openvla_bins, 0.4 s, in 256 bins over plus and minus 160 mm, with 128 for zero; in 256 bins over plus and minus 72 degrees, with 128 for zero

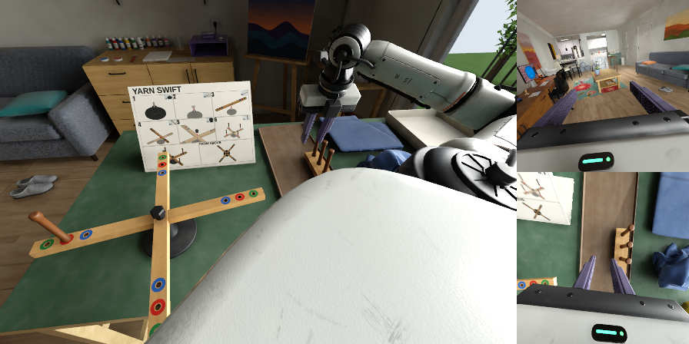R 159 -101 601, -4 51 86, 99 -6 8, 36. L -321 566 -370, -98 -7 17, 17 -68 71, 128. Base. Head -55 44. Camera 538, 0 -72 -69

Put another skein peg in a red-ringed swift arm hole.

181 124 155 127 141 139 72 128 128 128 128 128 128 255 128 128 128 128 128
